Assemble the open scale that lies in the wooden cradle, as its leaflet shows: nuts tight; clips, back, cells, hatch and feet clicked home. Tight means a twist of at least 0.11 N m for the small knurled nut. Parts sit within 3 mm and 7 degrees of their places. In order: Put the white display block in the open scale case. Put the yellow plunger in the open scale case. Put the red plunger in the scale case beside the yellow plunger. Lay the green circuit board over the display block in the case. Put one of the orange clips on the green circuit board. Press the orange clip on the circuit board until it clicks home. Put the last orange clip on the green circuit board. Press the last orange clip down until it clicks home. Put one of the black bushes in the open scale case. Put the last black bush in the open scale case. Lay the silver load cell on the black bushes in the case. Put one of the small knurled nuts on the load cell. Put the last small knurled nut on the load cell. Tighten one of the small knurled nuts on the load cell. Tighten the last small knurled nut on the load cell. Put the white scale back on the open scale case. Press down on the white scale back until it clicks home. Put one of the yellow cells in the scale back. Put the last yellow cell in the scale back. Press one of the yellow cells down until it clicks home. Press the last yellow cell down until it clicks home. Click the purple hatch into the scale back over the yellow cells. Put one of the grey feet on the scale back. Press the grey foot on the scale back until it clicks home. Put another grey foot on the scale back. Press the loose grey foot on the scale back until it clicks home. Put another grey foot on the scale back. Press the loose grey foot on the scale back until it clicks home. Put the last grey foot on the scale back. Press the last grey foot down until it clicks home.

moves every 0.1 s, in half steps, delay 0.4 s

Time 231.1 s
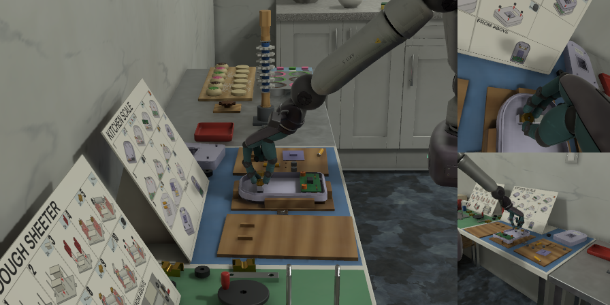C519 R514647627501600499416501555010t515531625i524557626m506557625r490540561l479539555e599537586

R502498500502640500500t505512497m500495498r500501498
R502498502502642500500i499494498m500494497l500501499
R502498502502642500500r499501499
R502498502502642498500
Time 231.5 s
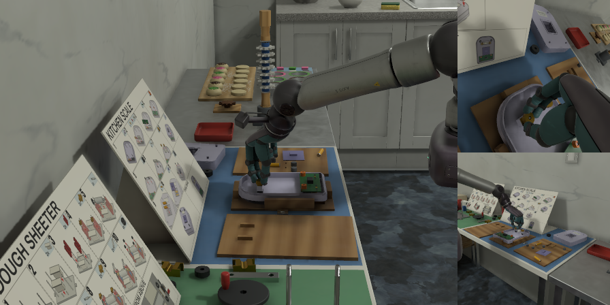C519 R514647627501600498464502593009t512533624i524555626m506558625r490541558l479540553e601563565

R502498502500642498500
R502498502500642498500t506510497i498494498m499493497r500502499
R502498502498642500500e410476609
R502498502498642500500e424438622
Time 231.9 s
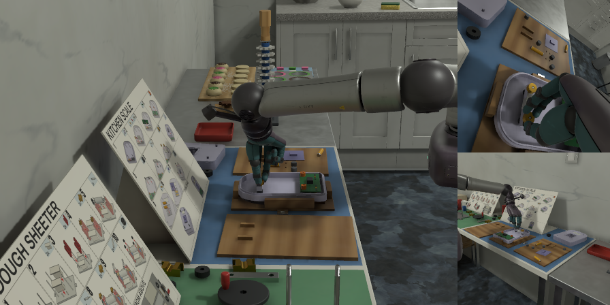C519 R514647627499600499542501591008t513533624i525555626m507559625r490542556l478541551e588580566

R502498502498642500500e439410630
R502498502498642500500e458406625
R500496500498642500500e477416606
R500496500498642500500
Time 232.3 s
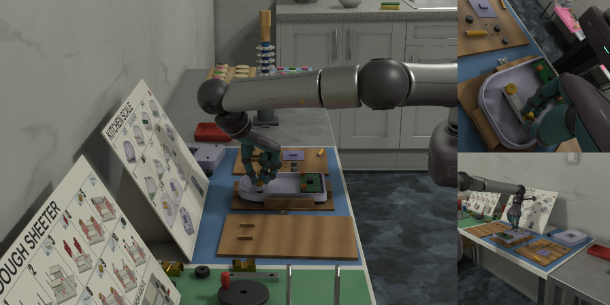C519 R514647627499600500595501531008t514534624i524556626m506558625r490543556l478541551e571582581

R500496500498642500500
R500498500498642500500
R502498502498642502500i498492497
R502498502498642502500t502507499i498493498m500496499
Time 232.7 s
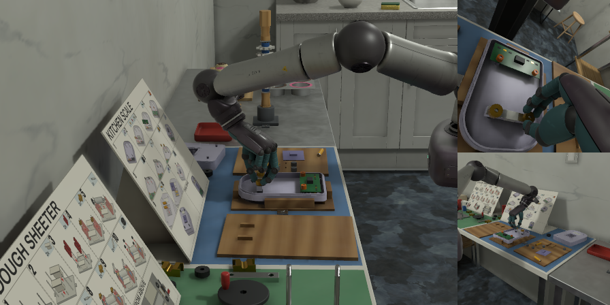C519 R514647627499600501588501453008t515534624i524556626m506558625r490543556l478541551e564568600

R502498502498642502500r500500501
R502498502500640502500
R502498502500640500500t504508498m500496498r500499501e565452448
R502498502500640500500
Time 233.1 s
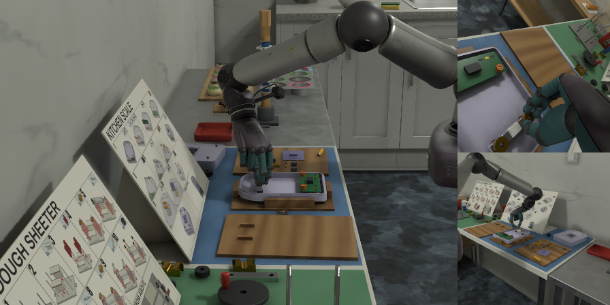C519 R514647627500600501526501404008t515534624i525556626m506557625r490543556l478541551e566558606

R501498504500640502500t505510497
R501498504500640502500t506509498i498495498e588476419
R501498504500636502500t507510497
R501498504502600502500t508511497i498495498m500494497r500501499
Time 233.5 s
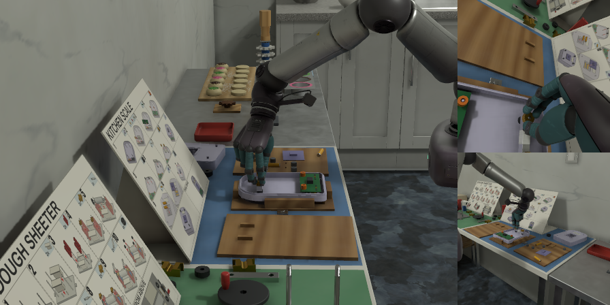C519 R514647627501600501448501415008t514533625i524555626m506558625r490543557l478541551e575549600

R501498508502556502500t504511497m500492497
Rt503510497
Rt501506498i500498499m499495498
R504506503t497504499i500498499m499497499r500499501l501500501
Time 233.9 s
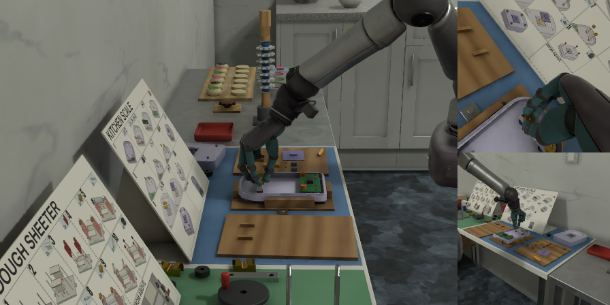C519 R514646626501600499403501476008t516533624i523553625m506559626r490542557l478541551e588544588

Rt497504499
Rt497503499m500499499
Rt497498500i500504500m500503500r500499502l500500501
R504506503t497491501i501510500m501508500r500498506l501498506
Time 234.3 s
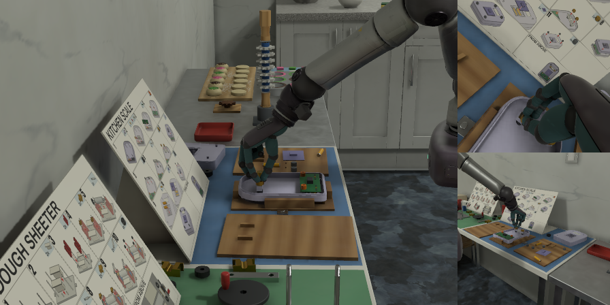C519 R513646627500600499400500493000t519539623i523552625m506556625r490543556l478541551e593543584

Rt497489502i501513501m501509501r500499504l500499504
Rt496487502i500511501r500500503
Rt496486502i500505500r500500502l500500502
Rt495485502l500500502
Rt499497500r500500502
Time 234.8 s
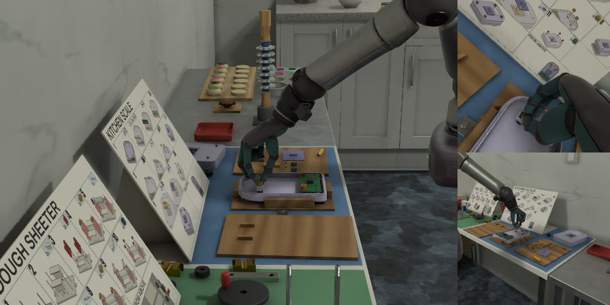C519 R514646627500600500400500493007t518538622i524559625m506561625r490541561l479540556e593543584

R502498498500480500500t500502500r500500502l500500501
R502498498500440500500t501504500e461504530
R502498500500402500500
R502500502500378500500l500499501
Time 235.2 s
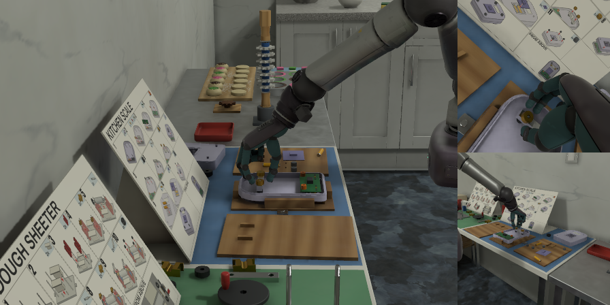C519 R514647627500600500400500493027t514524625i524566625m507565625r490541564l478540558e593543584

R504500503500388500500e427522563
R506502501498424500500
R506502499
Rl501500500
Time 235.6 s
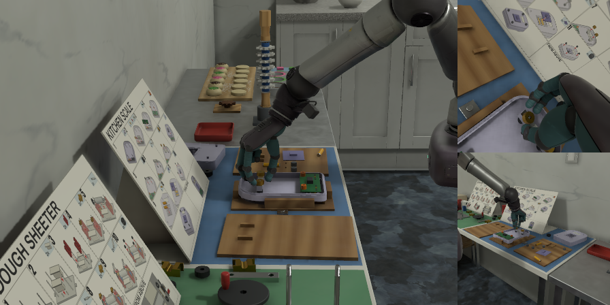C519 R514647627501600501409501458023t515527624i524566625m507565625r490541566l478540559e588544588

hold
hold
Rt500505500i500497501m500495500
hold
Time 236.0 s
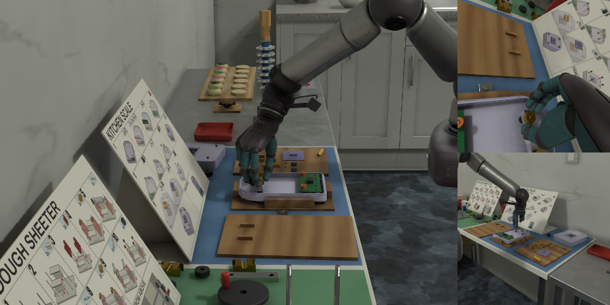C519 R514647627501600501434501425023t515528624i524566625m507565625r490541566l478539560e579546596

Rt500505500i500495500m500495500
Rt500505500i500494500m500496500
Rt501513496i499493498m499493497r500500499l500500499
Rt503523491i498490496m499489494r500500497l500500497
R502500500t502518493i498494497m499491495
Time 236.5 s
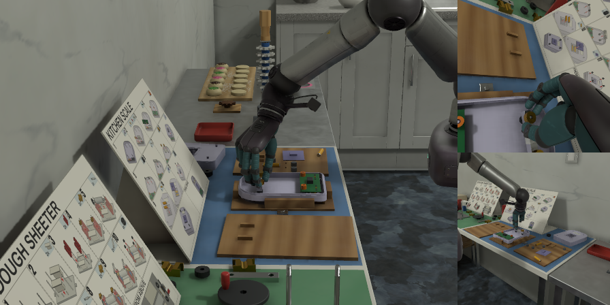C519 R514647627501600500434501425017t515531625i524564626m507562626r490541566l479539560e579547596

Rt502519492i498493497m499490495r500500497l501500497
Rt502523490i498490496m499489494r500500497
Rt504528487i498488495m499486493l501501498
Rt505534482i497484493m500483491r500500497l500500498
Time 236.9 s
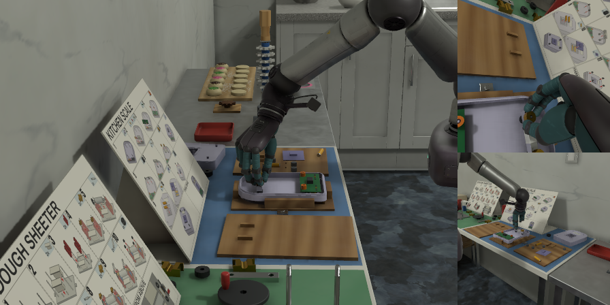C519 R514647627501600500434501425009t515535624i524558625m506560625r490541564l479539558e579547596

Rt505538479i497482492m500482490l500500498
R502498500500502502500r500501497l500500498
R502498500500524500500t502530486i496486494m498485493l500501498
R500498498500548500500t501525489i495488495m500488494r499501498l500501498
R500498500502568500500r499501498
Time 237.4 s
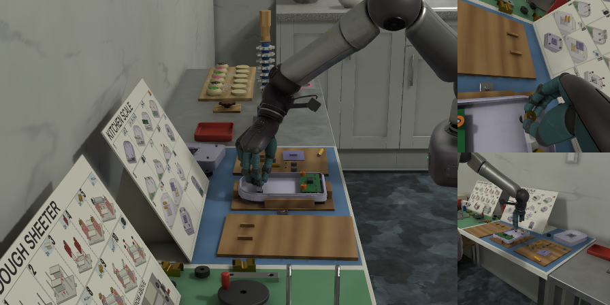C519 R514648627501600500434501425009t517535623i524559625m508559625r491540560l479539554e578547596

R500498500502578500500t504527488l500501499e552490452
R500498502502582502500t506525489i497489495r500502499
R499498504502580502500t509524490i497490496m500487494l500501500
R499498506502560502500t510523490i497492496m500487494
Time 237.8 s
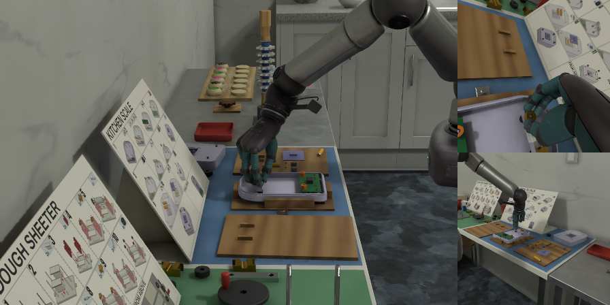C519 R514648626501600500423501436008t513536623i525558625m506559625r490541557l479540552e580546595

Rt507525489m499486493
R499496506t506528487i497492496m498484492
Rt508533483i497489495m498481490
Rt509536481i497487495m499479489
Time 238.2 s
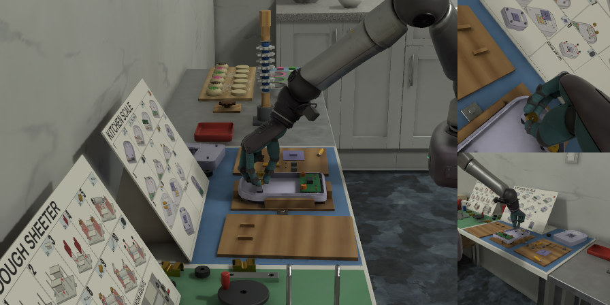C519 R514648626501600500403501474008t513535623i524556624m507561625r490543556l478542551e589544587

R498496510500504500500t510538479i497486494m501478488
Rt510540477i496483492m501476487
Rt509537480i497486494m497478489
Rt505531484i498489495m496480490
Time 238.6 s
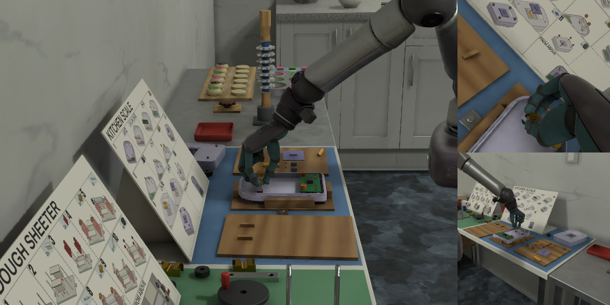C519 R514648625501600500401500483007t512536623i523556623m502560625r490543556l478542551e592544585

Rt498517491i500487495m499488495
Rt498514493i498488495m498490495
Rt496507497i499492497m497494497r500499502l500499501
Rt494491503i500502500m499503500r500499504l501498505
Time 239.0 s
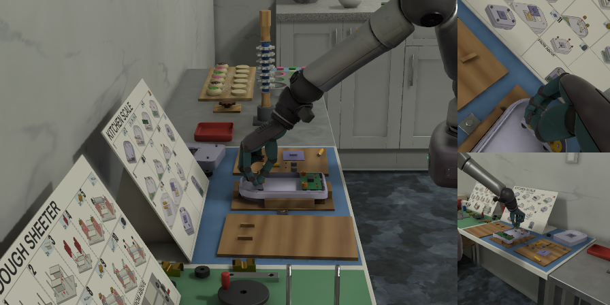C519 R513647625500600499401500483000t521549619i522556624m506554623r490543556l478542551e592543585

Rt494481505i500508501m500511502r500497507
Rt493478505m500511502r500498507l501499506
Rt491473506r500499505
Rt488474504i500502500r500500502l500499502
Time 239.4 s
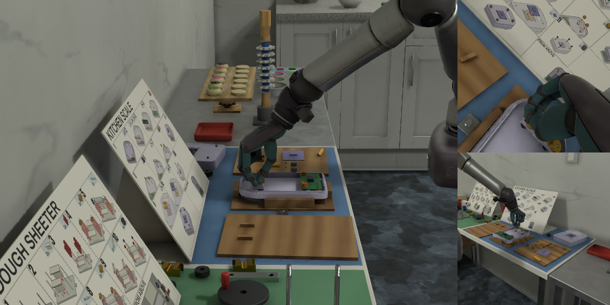C519 R513647625500600499401500484000t521548619i524557624m507555623r490542557l478541552e592543585

Rt487477503r500500502l500500502
Rt497496500l500500501
Rt502506500
R502496498t504509500
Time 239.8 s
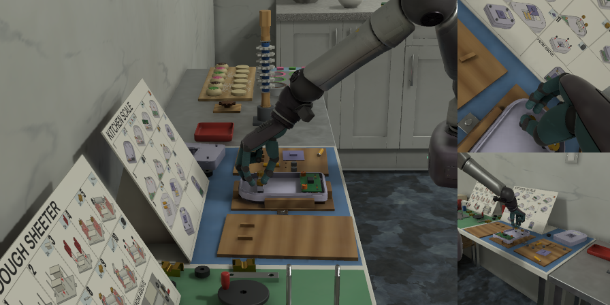C519 R514647626501600500401500484020t519530624i523565625m507566625r490540565l479539558e592543585

R502494500t503507500
hold
hold
hold
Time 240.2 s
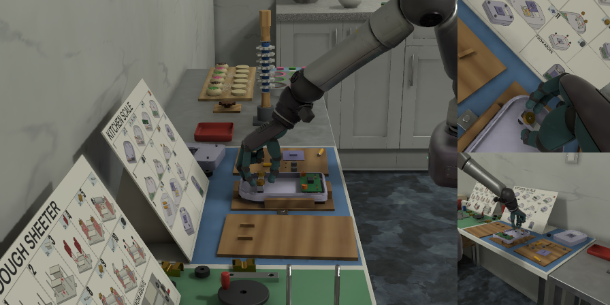C519 R514647627501600500401501485028t513523625i523566625m507566625r490540566l479539560e591543585

R504496503
R505496505500494500500e496504497
R505496505500460500500e475506516
R504498503500422500500
R502500502500394500500
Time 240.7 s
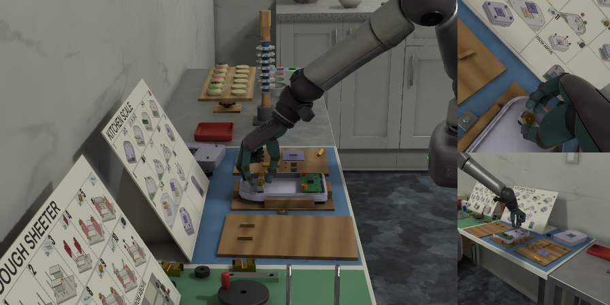C519 R514647626501600500401501485023t515528625i523566625m507566625r490540566l479539560e592543585

R502498502500390502500
R504500501498418502500
R506502499498454500500
hold
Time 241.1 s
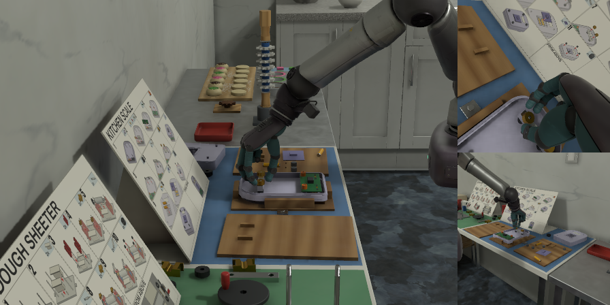C519 R514647627501600501409501459023t515528625i523566625m507566625r490540566l479539560e588544588

hold
hold
hold
Rt500505500i500496500m500495500
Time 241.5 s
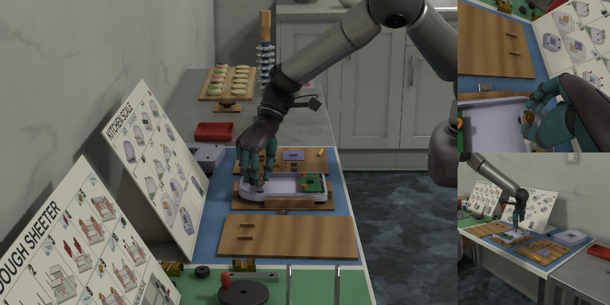C519 R514647627501600500434501425023t515528625i523566625m507566625r490540566l479539560e579546597

R502500502
Rt500506500i500495500m500495500
Rt500505500i500495500m500495500
Rt501510497i500496499m499496498r500500499
Rt503526489i498490496m499489494r500500497l500500498
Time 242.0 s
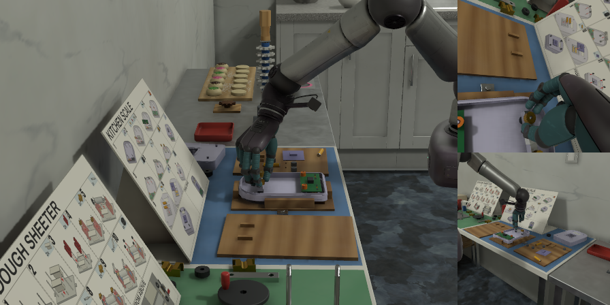C519 R514647627501600500435501424018t515530625i523564625m507564625r490540566l479539560e579546597

Rt504534483i497486493m499485491l501500497
Rt502524489i498489495m499488494r500500497
Ri498488495r500500497l501501497
R504498501t503527487i497485494m499485493r500500497
Rt502524489i498487495m500488494r500500497l500500498
